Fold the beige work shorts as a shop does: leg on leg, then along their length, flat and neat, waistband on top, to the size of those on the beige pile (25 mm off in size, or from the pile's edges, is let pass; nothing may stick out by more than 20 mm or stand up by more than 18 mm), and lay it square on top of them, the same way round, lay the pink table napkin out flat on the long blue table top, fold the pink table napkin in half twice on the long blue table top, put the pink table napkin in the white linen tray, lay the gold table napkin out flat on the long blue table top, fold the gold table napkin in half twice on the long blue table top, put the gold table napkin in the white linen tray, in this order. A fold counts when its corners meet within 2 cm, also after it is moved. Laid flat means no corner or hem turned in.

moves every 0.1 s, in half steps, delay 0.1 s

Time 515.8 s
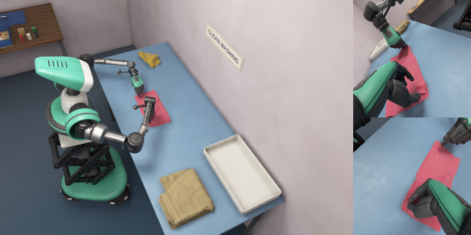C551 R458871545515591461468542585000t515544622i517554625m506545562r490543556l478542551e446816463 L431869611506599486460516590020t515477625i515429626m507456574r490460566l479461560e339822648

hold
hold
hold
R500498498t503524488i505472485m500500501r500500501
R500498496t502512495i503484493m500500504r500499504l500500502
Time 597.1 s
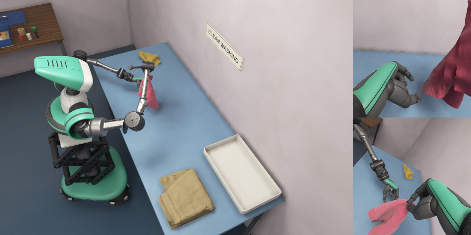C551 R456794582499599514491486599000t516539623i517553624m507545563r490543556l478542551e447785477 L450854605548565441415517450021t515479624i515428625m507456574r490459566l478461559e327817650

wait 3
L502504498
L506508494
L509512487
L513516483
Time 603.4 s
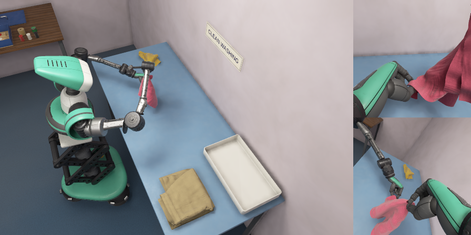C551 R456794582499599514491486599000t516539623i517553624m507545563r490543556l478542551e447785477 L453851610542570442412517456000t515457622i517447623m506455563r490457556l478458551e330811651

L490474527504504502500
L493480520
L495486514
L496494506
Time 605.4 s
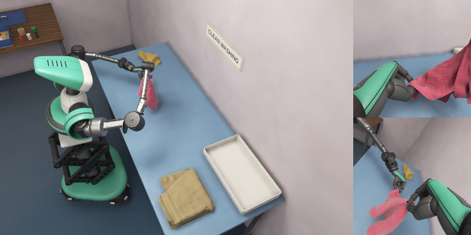C551 R456794582499599514491486599000t516539623i517553624m507545563r490543556l478542551e447785477 L450844618540572443410518459000t515457622i517447623m506455563r490457556l478458551e326807651

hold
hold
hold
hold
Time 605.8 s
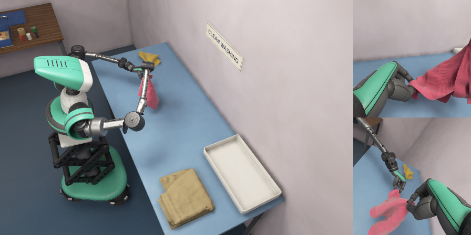C551 R456794582499599514491486599000t516539623i517553624m507545563r490543556l478542551e447785477 L450844618540572443410518459000t515457622i517447623m507455563r490457556l478458551e326807651

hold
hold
R500500500 L498490500502500500500
R498502500 L498478502
R498504502 L500464502504500500500
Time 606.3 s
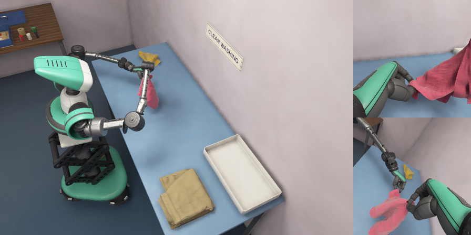C551 R456794582499599514491486599000t516539623i517553624m507545563r490543556l478542551e447785477 L450844618540572443410518459000t515457622i517447623m506455563r490457556l478458551e326807651

R498506504 L500454502
R498508504 L500444504504498500500
R496510504 L498438504506498500500
R496510504 L498434504506498498500
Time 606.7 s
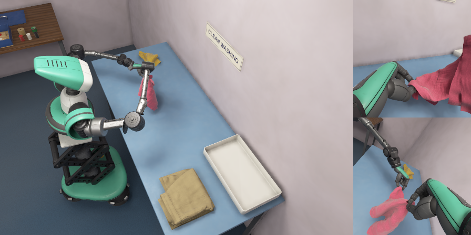C551 R456795582499599514491486599000t516539623i517553624m507545563r490543556l478542551e447785477 L450835619541574446411519459000t515457622i517447623m506455563r490457556l478458551e325805651

R496508504 L498436502506498500500
R498506502 L500436504506498500500
R498506502 L500434504506500500500e504480502
R498506502 L500434502508500499500
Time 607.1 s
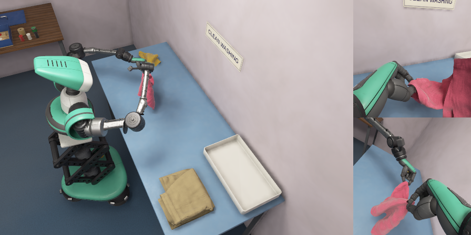C551 R455797583499599514491486599000t516539623i517553624m507545563r490543556l478542551e447786478 L450823620542576449411521459000t515457622i517447623m506455563r490457556l478458551e325802652

R498506502 L500434502508498499500
L500434502508498497500
R500502500t504530485i506470483 L500436502508498497500
R500498498t502523490i504478489m500500502r499499502l500499501 L502436500508498499500
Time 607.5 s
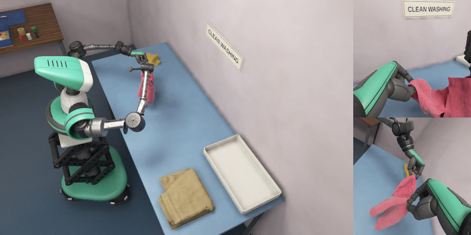C551 R455799584499599514491486599000t516539623i517553624m507545563r490543556l478542551e448787478 L450810621543578454412524459000t515457622i517447623m506455563r490457556l478458551e327799652

R502494496t501508497i501493497m500500504r500499504l501498505 L504434500508498499500
R504488494t499491501i498510501m500498508r500497507 L504434500508498499500
R505486490500502500500t499495501i499506501m500499509r500498508l501499507 L504438500508498499500
R505490488502506504500t499489501i498513501r500499505 L502442500508498497500
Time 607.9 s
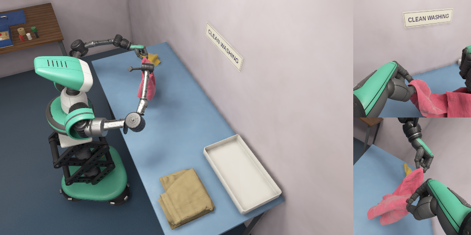C551 R455798583499599514491486599000t516539623i517554624m507544567r490541560l478540555e448787477 L451795621544580460413527460000t515457622i517447623m507455563r490457556l478458551e332796652

R505496488505510508500t500488501i499513501m500500502r500500502l500499502 L500452498506498498500e514478497
R507502488505514514500t500488500i499512500m499500501r500500501l500500501 L500460498504498500500
R509502485507520516500i500507500r500500501 L502464496504500500500
R511506481507522518500 L502464496504500500500
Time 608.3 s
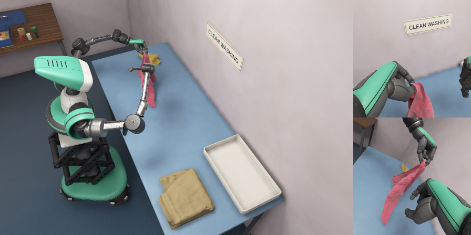C551 R457797581495598517499483599017t515525624i515570626m507543573r490540565l478539559e448788474 L451784621545582464414530460000t515457622i517447623m507455563r490457556l478458551e335791651

R515506477507522518500t500499500m500500501 L502462496
R516506475507522518500 L500462496504498500500
R516508473507522518500 L500462496
R516510473507522518500 L502460494504500498500
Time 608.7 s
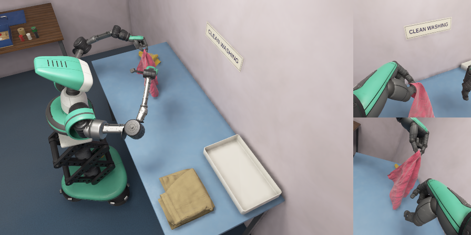C551 R459798577487596523514479597022t515521624i515572625m506543574r490540566l478539560e447791467 L452778621545582466414531460000t515457622i517447623m507455563r490457556l478458551e339789650

R516510473509520517500 L502462496
R516512475507520518500e489508457 L502464494504500500500
R516512475507522518500e489506461 L502466496
R515510477507522518500 L500468494504498500500
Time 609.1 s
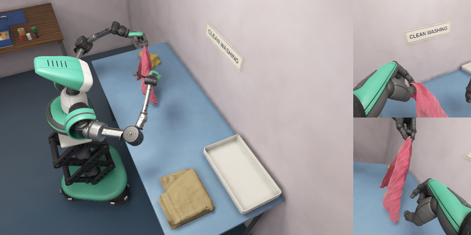C551 R462800571478592532534477591022t515521624i515572625m506543574r490540566l478539560e446794458 L452769620546583468414533461000t515457622i517447623m507455563r490457556l478458551e342786649

R513514479507522518500 L500472496
R511512485507522518500 L500476496
R509514489507522516500 L500482500504500500500
R506514494509522515500 L500488500
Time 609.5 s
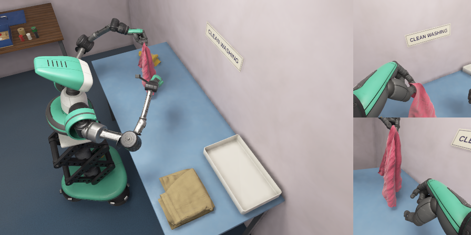C551 R465803567472587541552478583022t515521624i515572625m506543574r490540566l478539560e444796451 L452763619546584470414533461000t515457622i517447623m507455563r490457556l478458551e345783648

R504514496511522513500 L500490498
R504516498513522513500 L500492500
R502518498515522511500 L500494500
R502520500515522511500 L500494500
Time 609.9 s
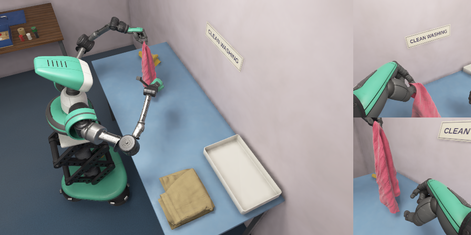C551 R466806567471580552566478571022t515521624i515572625m506543574r490540566l478539560e441798446 L452761619546584472414534461000t515457622i517447623m506455563r490457556l478458551e346782648

R502520500513522511500 L498494500
R502520500513522511500 L498494500
R500522500515524511500
R500524502515524511500 L500496498
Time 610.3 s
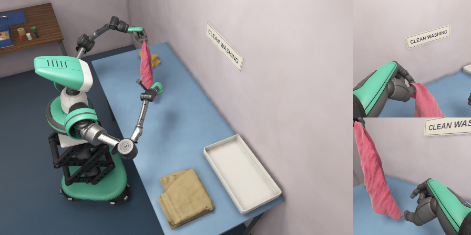C551 R467810567474572564579477557022t515521624i515572625m506543574r490540566l478539560e439800442 L452760619546584472414534461000t515457622i517447623m507455563r490457556l478458551e346781647

R500524502515522511500 L500496498
R498526504513522511500 L500496500
R498526506513522511500e498516498
R498522506513520509500 L500498500
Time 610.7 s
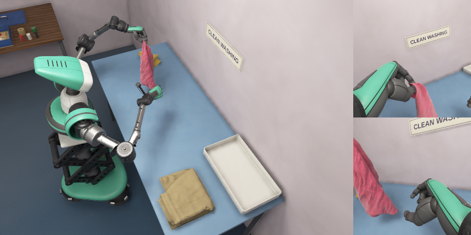C551 R467815568480563575589479541022t515521624i515572625m506543574r490540566l478539560e438804439 L452759619546584472414534461000t515457622i517447623m507455563r490457556l478458551e347781647

R498518504513518509500
R498514504510514507500
R500510504506510506500
hold
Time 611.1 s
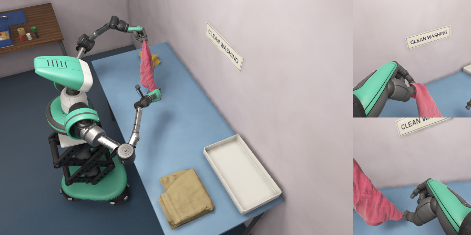C551 R467818569487555582594482528022t515521624i515572625m506543574r490540566l478539560e437808440 L452759619546584472414534461000t515457622i517447623m507455563r490457556l478458551e347781647

R498502500500502500500
hold
hold
hold
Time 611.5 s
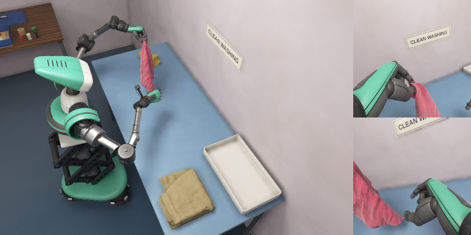C551 R467819570488554583595482525022t515521624i515572625m506543574r490540566l478539560e437809440 L452759619546584472414534461000t515457622i517447623m507455563r490457556l478458551e347781647

hold
hold
hold
hold
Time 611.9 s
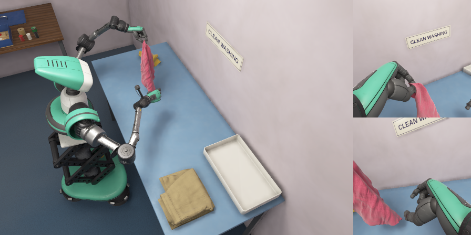C551 R467819570488554583595482525022t515521624i515572625m506543574r490540566l478539560e437809440 L452759619546584472414534461000t515457622i517447623m506455563r490457556l478458551e347781647

hold
hold
hold
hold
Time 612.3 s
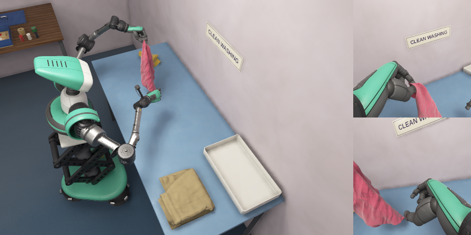C551 R467819570488554583595482525022t515521624i515572625m506543574r490540566l478539560e437809440 L452759619546584472414534461000t515457622i517447623m507455563r490457556l478458551e347781647

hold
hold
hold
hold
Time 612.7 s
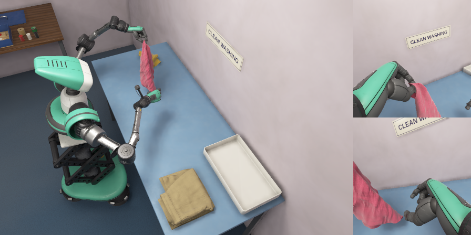C551 R467819570488554583595482525022t515521624i515572625m506543574r490540566l478539560e437809440 L452759619546584472414534461000t515457622i517447623m507455563r490457556l478458551e347781647

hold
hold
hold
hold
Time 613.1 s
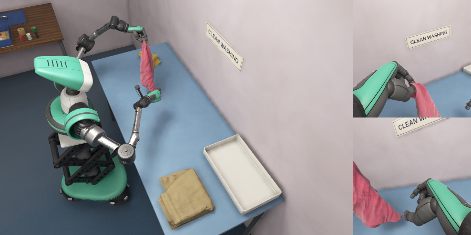C551 R467819570488554583595482525022t515521624i515572625m506543574r490540566l478539560e437809440 L452759619546584472414534461000t515457622i517447623m507455563r490457556l478458551e347781647

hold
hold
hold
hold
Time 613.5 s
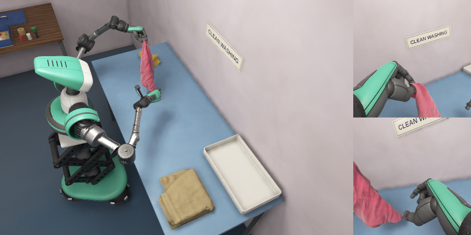C551 R467819570488554583595482525022t515521624i515572625m506543574r490540566l478539560e437809440 L452759619546584472414534461000t515457622i517447623m506455563r490457556l478458551e347781647

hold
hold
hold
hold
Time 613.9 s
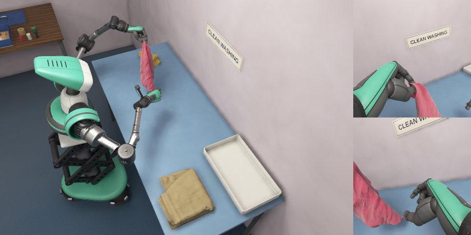C551 R467819570488554583595482525022t515521624i515572625m506543574r490540566l478539560e437809440 L452759619546584472414534461000t515457622i517447623m507455563r490457556l478458551e347781647

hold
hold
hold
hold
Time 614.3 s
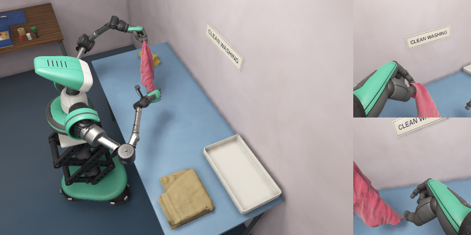C551 R467819570488554583595482525022t515521624i515572625m506543574r490540566l478539560e437809440 L452759619546584472414534461000t515457622i517447623m506455563r490457556l478458551e347781647

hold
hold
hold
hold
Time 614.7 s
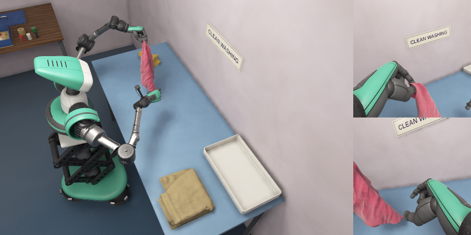C551 R467819570488554583595482525022t515521624i515572625m506543574r490540566l478539560e437809440 L452759619546584472414534461000t515457622i517447623m507455563r490457556l478458551e347781647

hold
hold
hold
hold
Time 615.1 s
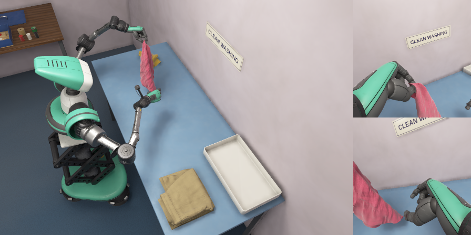C551 R467819570488554583595482525022t515521624i515572625m506543574r490540566l478539560e437809440 L452759619546584472414534461000t515457622i517447623m506455563r490457556l478458551e347781647

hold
L500498500500494500500
L502498500498488500500
L504500498496482500500e502486496
L506502496496474502500
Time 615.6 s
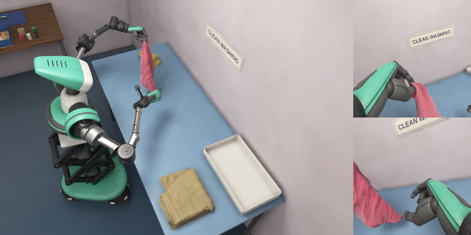C551 R467819570488554583595482525022t515521624i515572625m506543574r490540566l478539560e437809440 L453759619547584473416534458000t515457622i517447623m506455563r490457556l478458551e347781647

L508500495496468502500
L510500495496466502500
L512500495494464502500
L512502495494462502500
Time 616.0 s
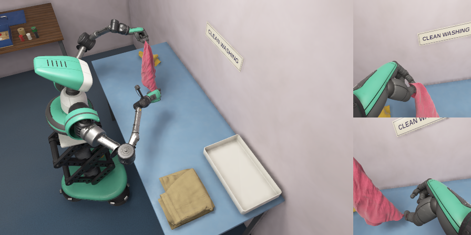C551 R467819570488554583595482525022t515521624i515572625m506543574r490540566l478539560e437809440 L455759618551584482428531437000t515457622i517447623m507455563r490457556l478458551e350777645

L510502493494462502500
L510500493496464502500
L512500493496464504500e532468472
L512500493494462504500
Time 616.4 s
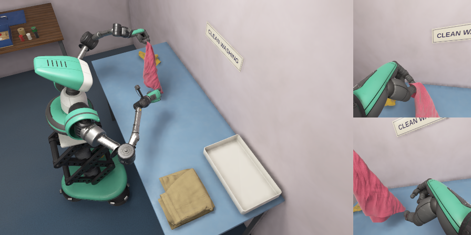C551 R467819570488554583595482525022t515521624i515572625m506543574r490540566l478539560e437809440 L457760618553584493447527419000t515457622i517447623m507455563r490457556l478458551e356772641

L512500493494462502500
L512502493494464502500
L514502493494464500500
L514502493494464498500
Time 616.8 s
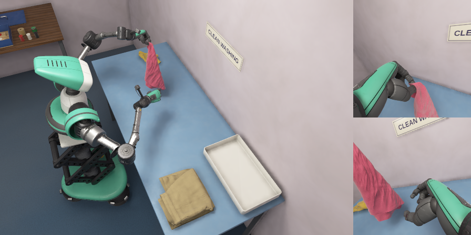C551 R467819570488554583595482525022t515521624i515572625m506543574r490540566l478539560e437809440 L460760617552585503470522407000t516457622i517447623m507455563r490457556l478458551e363767635

L513500491494464498500e537478458
L513502491494464498500e529472456
L513502491494464496500e523470454
L513500491494464496500e523470450
